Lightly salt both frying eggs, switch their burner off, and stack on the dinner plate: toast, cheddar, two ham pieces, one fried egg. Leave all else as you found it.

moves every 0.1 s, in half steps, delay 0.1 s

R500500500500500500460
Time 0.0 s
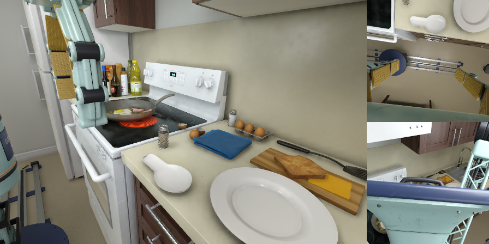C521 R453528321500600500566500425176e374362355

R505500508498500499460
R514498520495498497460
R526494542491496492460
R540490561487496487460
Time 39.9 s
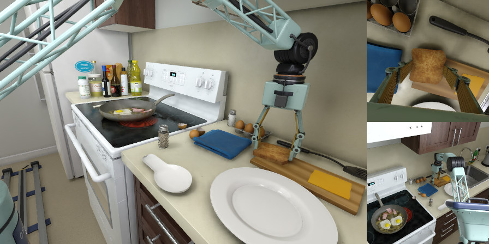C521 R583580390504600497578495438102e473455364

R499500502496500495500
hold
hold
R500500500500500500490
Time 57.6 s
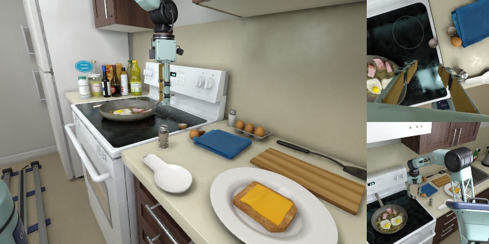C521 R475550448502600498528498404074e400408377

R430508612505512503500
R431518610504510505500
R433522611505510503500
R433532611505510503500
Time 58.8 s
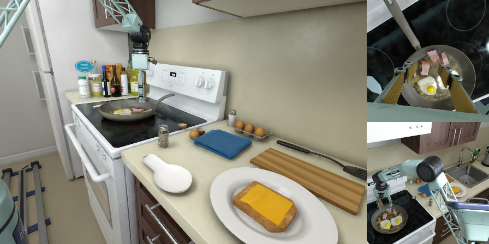C521 R438565506501600499508499400074e392423414

hold
hold
hold
R494512499500498500479
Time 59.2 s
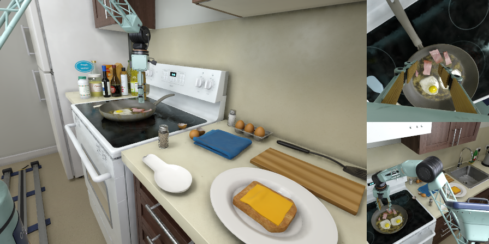C521 R438565507500600500508500400074e392423415

R486524496
R476538497500496500500
R473546495502494501500
R479548497
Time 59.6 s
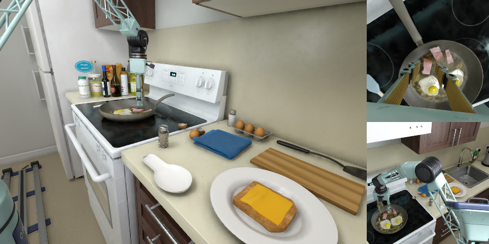C521 R434571506500600500510500401053e391424416

R489542498500498500500
R496530500
R499520502500500500484
R500510500
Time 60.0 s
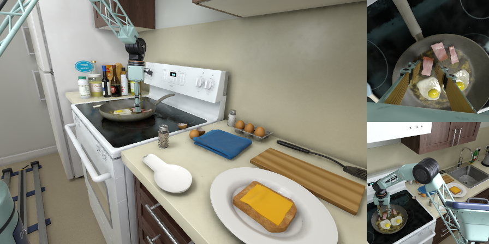C521 R432580506500600500512500401053e391426419

R500508500
hold
hold
hold
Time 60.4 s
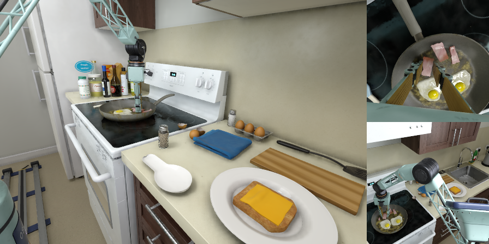C521 R432581506500600500511500401037e392426419

R500504500500500500487
hold
hold
hold
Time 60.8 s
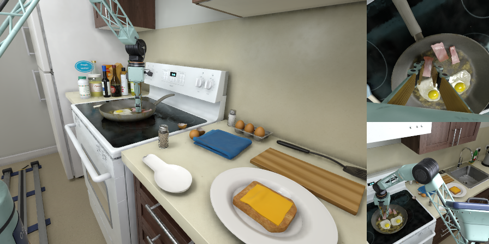C521 R432581506500600500511500401024e392426419

R500500500
R501494498
R501484498
R502466497
R505454496
R505448496
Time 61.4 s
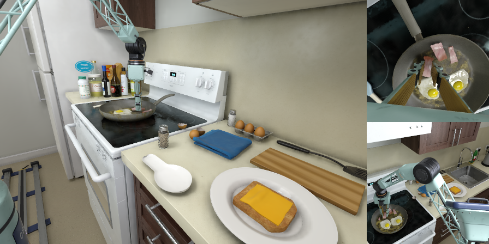C521 R432577505500600500511500401024e391425418

R503452495
R502464497
R504476498
R502490501
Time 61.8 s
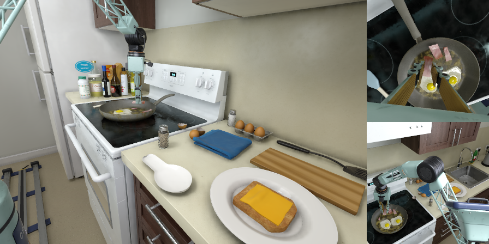C521 R433567504500600500511500401024e389421413

hold
hold
hold
R505494491
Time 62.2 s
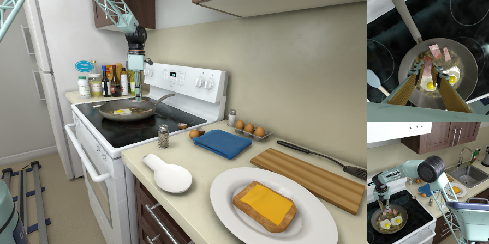C521 R433566504500600500511500401024e389421412

R510488483500498500500
R520478470500496500500
R529470459500496500500
R539462442500496500500
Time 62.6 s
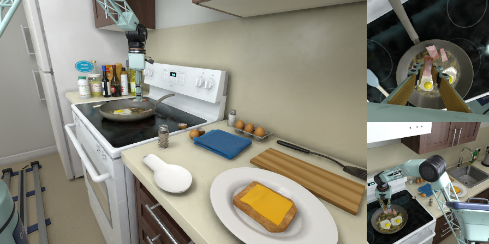C521 R435563501500600500513500401024e390419409

R546460432500494500500
R551462423497492501500
R554466418497492501500
R558474416498492499500
